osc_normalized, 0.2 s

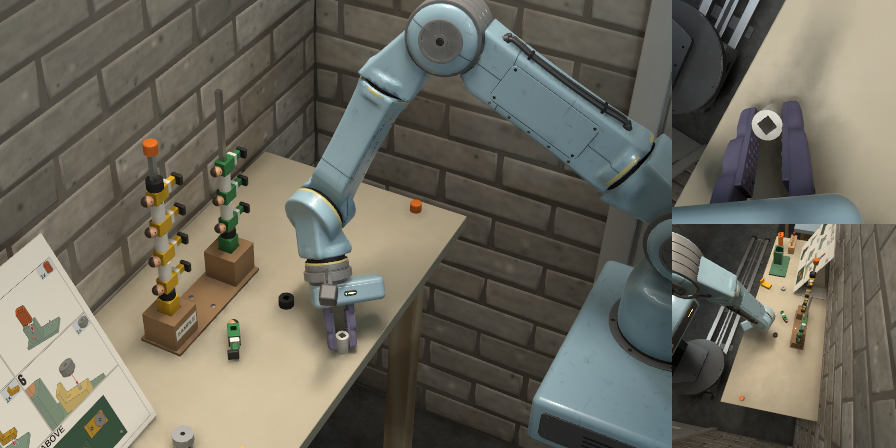R 489 176 20, -35 40 -85, 74 67 1, 17. Camera -48 1194 1150, 37 -69 -62, -88 -47 1

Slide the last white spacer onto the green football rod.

[0.003, -0.003, 0.094, 0.000, 0.000, 0.000, 0.75]
